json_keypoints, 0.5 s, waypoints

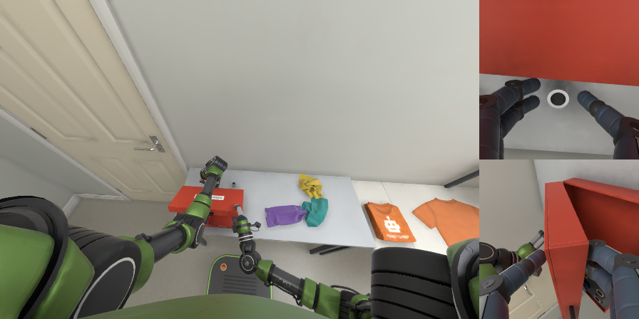R 367 48 147, 77 36 -53, -56 -1 -83, 28, tips 0 -23 146, 12 22 147, -12 22 147. L 553 222 41, 0 -1 -100, 0 100 -1, 43, tips 0 30 146, 12 -30 147, -12 -30 147. Base. Camera 106 6 941, 59 5 -81, 8 -100 0
{"right": {"points": [275.1, 5.3, 210.6, 380.9, 48.5, 166.7, 353.8, 47.9, 127.1], "thumb": [0.0, -23.0, 145.9], "index": [11.5, 22.1, 146.7], "middle": [-11.5, 22.0, 146.6]}, "left": {"points": [554.0, 223.4, 160.7, 553.4, 253.9, 40.4, 553.6, 191.1, 40.9], "thumb": [0.0, 30.2, 146.0], "index": [11.5, -29.6, 146.9], "middle": [-11.5, -29.9, 147.2]}, "base": [0.0, 0.0, 0.000]}

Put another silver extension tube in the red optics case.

{"right": {"points": [274.8, 5.2, 211.2, 380.1, 48.4, 166.6, 353.7, 48.0, 128.2], "thumb": [0.0, -22.2, 145.6], "middle": [-11.5, 19.2, 145.8]}, "left": {"points": [554.1, 223.9, 156.9, 553.5, 250.2, 36.7, 553.7, 195.6, 37.1], "thumb": [0.0, 24.2, 146.0], "index": [11.5, -23.6, 146.9], "middle": [-11.5, -23.9, 147.2]}}
